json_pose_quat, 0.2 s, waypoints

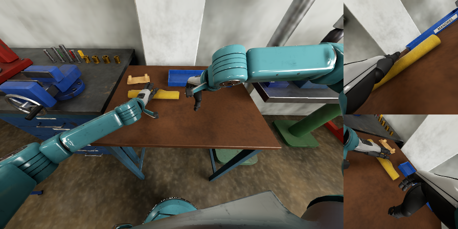R 488 -165 945, 0 0 -100, 100 4 0, 62, tips 15 8 124, 21 85 125, 4 85 125. L 619 3 839, 38 -22 -90, -89 17 -42, 31, tips 56 -103 77, 27 -143 97, 5 -153 102. Base. Camera 180 -16 1269, 62 -13 -78, -20 -98 0
{"right": {"position": [0.488, -0.165, 0.945], "rotation": [0.000, 0.694, 0.720, 0.001], "gripper": 0.062, "thumb": [0.015, 0.008, 0.124], "index": [0.021, 0.085, 0.125], "middle": [0.004, 0.085, 0.125]}, "left": {"position": [0.619, 0.003, 0.839], "rotation": [0.083, -0.608, 0.762, -0.209], "gripper": 0.031, "thumb": [0.056, -0.103, 0.077], "index": [0.027, -0.143, 0.097], "middle": [0.005, -0.153, 0.102]}, "base": [0.000, 0.000, 0.000]}

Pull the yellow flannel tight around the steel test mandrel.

{"right": {"position": [0.487, -0.164, 0.945], "middle": [0.004, 0.086, 0.125]}, "left": {"position": [0.593, 0.010, 0.827], "rotation": [0.086, -0.608, 0.762, -0.208], "gripper": 0.030, "thumb": [0.056, -0.104, 0.075], "index": [0.026, -0.143, 0.098], "middle": [0.004, -0.153, 0.103]}}
